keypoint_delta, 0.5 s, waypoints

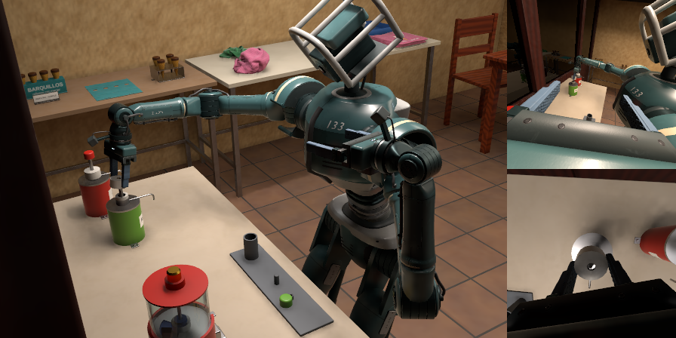R -454 745 1468, -15 98 -14, -71 0 71, 52. L 141 451 1027, -66 7 75, 75 8 66, 110. Base. Camera 1751, -2 44 90, 100 5 0

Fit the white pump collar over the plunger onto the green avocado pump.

R496507496497502509511502495 L500500500 B500500500
